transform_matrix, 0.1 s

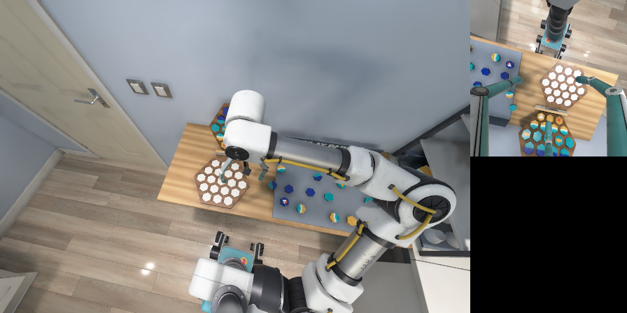R 386 60 298, 0 0 -100, 19 98 0, 131, tips 0 -71 200, 63 36 200, -63 36 200. Base. Camera 130 13 879, 46 13 -88, 26 -97 0
matrix: -0.982 0.191 -0.005 0.386 0.191 0.982 0.004 0.060 0.005 0.003 -1.000 0.298; gripper: 0.131; thumb: 0.000 -0.071 0.200; index: 0.063 0.036 0.200; middle: -0.063 0.036 0.200
base: 0.000 0.000 0.000

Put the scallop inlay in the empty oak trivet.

matrix: -0.956 0.292 -0.005 0.413 0.292 0.956 0.001 0.023 0.005 0.000 -1.000 0.282; gripper: 0.112; thumb: 0.000 -0.060 0.200; index: 0.053 0.031 0.200; middle: -0.053 0.031 0.200
